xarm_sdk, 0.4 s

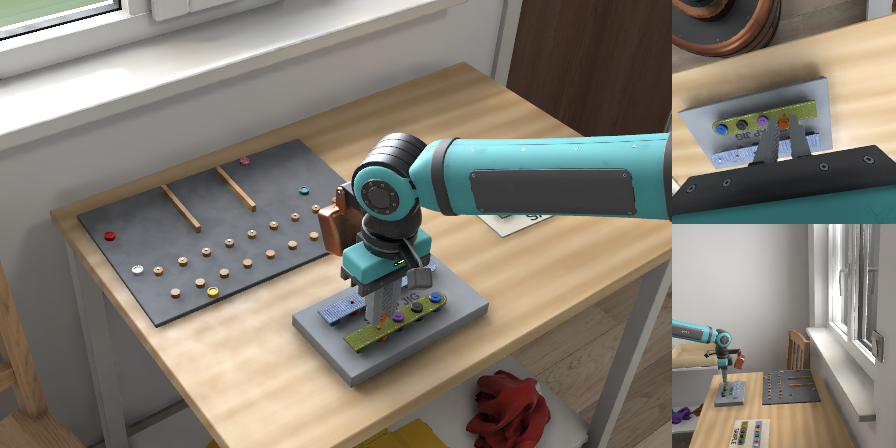R 506 72 73, 0 0 -100, 30 95 0, 15. Base. Camera 91 809 923, 43 -64 -64, -81 -59 4
arm.set_servo_cartesian([505.6, 71.6, 73.1, -179.9, 0.0, 162.5])
arm.set_gripper_position(118)
base.move(0.0, 0.0, 0.0)

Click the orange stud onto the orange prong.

arm.set_servo_cartesian([507.6, 71.5, 61.6, -179.9, 0.1, 162.5])
arm.set_gripper_position(0)
base.move(-0.2, 0.0, 0.0)
